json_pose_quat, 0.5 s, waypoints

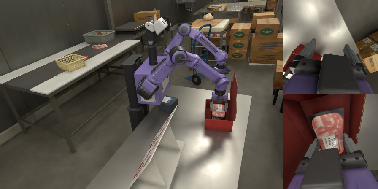R 506 -71 81, -1 0 -100, -100 -6 1, 80. L 500 235 133, 0 0 -100, 82 57 0, 94. Base. Camera 494 -1271 883, -35 80 -49, 93 34 -12
{"right": {"position": [0.506, -0.071, 0.081], "rotation": [0.004, 0.726, -0.687, -0.001], "gripper": 0.080}, "left": {"position": [0.500, 0.235, 0.133], "rotation": [0.001, 0.464, 0.886, 0.001], "gripper": 0.094}, "base": [0.000, 0.000, 0.000]}

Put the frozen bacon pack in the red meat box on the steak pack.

{"right": {"position": [0.507, -0.071, 0.051], "rotation": [0.003, 0.727, -0.687, 0.000], "gripper": 0.075}, "left": {"rotation": [0.001, 0.467, 0.884, 0.002]}}
